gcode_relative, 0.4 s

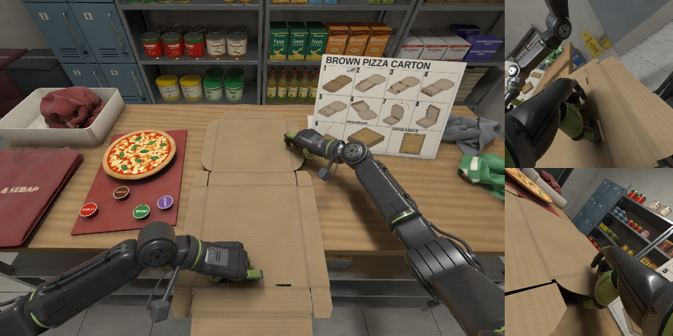R 654 -135 25, 40 32 -86, 60 62 51, 26, tips 16 18 107, 16 75 107, 6 44 74, -10 40 66, -21 39 60. L 259 29 -1, 0 -21 -98, 0 98 -21, 26, tips 17 -18 106, 17 -75 107, 6 -44 74, -10 -40 66, -22 -39 60. Base. Head 0 49. Camera 101 0 577, 66 0 -75, 0 -100 0

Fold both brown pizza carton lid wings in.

T1 G91 G1 X0.0 Y0.0 Z0.0 A0.0 B0.0 C0.0 S26.5
T2 G91 G1 X30.5 Y-6.2 Z27.6 A-0.9 B-0.1 C-0.1 S26.0
T2 M100 (thumb) -1.1 -0.5 0.3
